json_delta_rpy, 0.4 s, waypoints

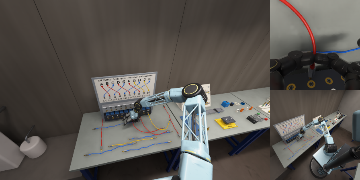R 748 110 68, 7 26 -96, -10 96 25, 0, tips 0 -12 158, 30 94 176, 0 6 159, -30 94 176. Base. Head -9 36. Camera 27 190 1004, 80 -12 -58, -15 -99 0

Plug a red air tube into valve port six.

{"arm": {"position": {"x": 4.0, "y": 1.2, "z": 0.9}, "rotation": {"roll": 0.0, "pitch": -0.2, "yaw": 0.3}, "thumb": {"thumb_x": 0.0, "thumb_y": 16.7, "thumb_z": -11.1}, "index": {"index_x": 0.0, "index_y": 0.1, "index_z": -0.1}, "middle": {"middle_x": 0.0, "middle_y": -24.5, "middle_z": -18.2}, "ring": {"ring_x": 0.0, "ring_y": 0.7, "ring_z": -0.1}}, "base": {"forward": 0.1, "left": 0.0, "turn_left": 0.0}, "head": {"pan": -0.2, "tilt": 0.1}}
